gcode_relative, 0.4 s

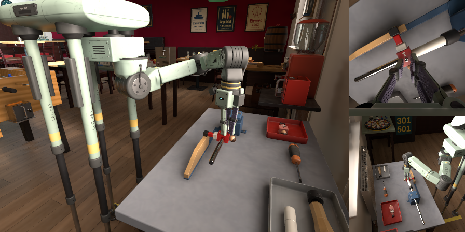R 604 11 878, 0 0 -100, 45 89 0, 16. Base. Camera 700 -639 1177, -39 85 -36, 91 41 -1

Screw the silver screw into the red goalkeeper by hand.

G91 G1 X-0.4 Y4.7 Z-0.1 A0.1 B0.0 C50.7 S15.7
